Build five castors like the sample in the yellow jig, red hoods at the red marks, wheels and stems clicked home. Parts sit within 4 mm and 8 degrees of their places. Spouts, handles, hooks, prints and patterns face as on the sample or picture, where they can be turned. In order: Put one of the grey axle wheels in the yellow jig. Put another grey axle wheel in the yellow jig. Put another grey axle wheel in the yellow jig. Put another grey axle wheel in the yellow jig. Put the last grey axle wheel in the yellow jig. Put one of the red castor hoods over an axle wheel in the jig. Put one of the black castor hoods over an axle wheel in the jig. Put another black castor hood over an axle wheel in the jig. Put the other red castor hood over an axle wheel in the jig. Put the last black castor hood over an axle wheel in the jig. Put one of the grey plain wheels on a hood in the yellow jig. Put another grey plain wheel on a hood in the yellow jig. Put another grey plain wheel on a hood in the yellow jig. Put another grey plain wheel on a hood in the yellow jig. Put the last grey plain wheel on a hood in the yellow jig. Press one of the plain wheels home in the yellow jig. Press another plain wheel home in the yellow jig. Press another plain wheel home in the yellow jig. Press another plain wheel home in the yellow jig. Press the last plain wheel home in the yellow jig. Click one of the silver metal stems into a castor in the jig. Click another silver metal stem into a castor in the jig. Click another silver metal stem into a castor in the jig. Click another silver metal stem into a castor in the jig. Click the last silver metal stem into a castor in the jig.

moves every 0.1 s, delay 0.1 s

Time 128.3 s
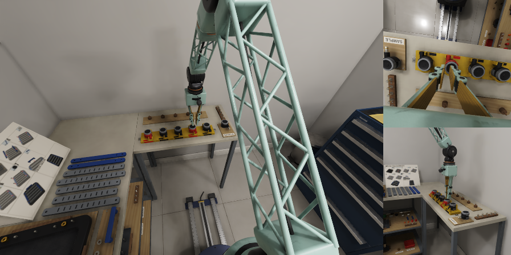C542 R509668450500600500401500483016e525496373

R544502508
R532508506
R518514504
R507514501
R502511500
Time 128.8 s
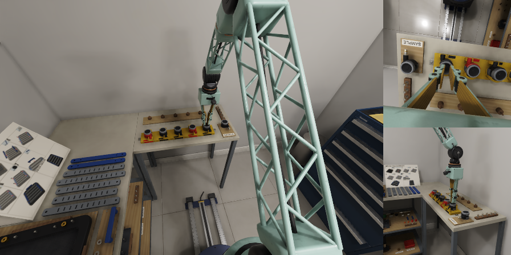C542 R525671453499600500401499483016e534497375

R500510500
R499514500
R499517500
R499520499
R500520499
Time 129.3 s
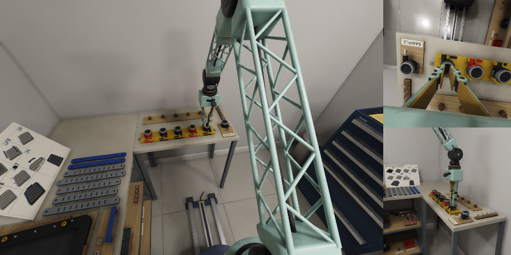C542 R525674453500600500401500483016e534499377

hold
hold
R500513499500500500507
R500507499
R500499499
R500492500
